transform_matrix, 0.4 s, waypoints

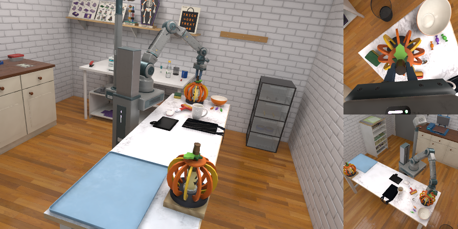R 519 -258 232, 0 0 -100, -30 -95 0, 27. Base. Camera -1508 -1006 738, 84 40 -38, 47 -88 11
matrix: 0.953 -0.302 0.002 0.519 -0.302 -0.953 -0.001 -0.258 0.002 0.001 -1.000 0.232; gripper: 0.027
base: 0.000 0.000 0.000

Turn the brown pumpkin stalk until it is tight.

matrix: 0.955 -0.295 0.004 0.519 -0.295 -0.956 -0.003 -0.258 0.005 0.001 -1.000 0.234; gripper: 0.038
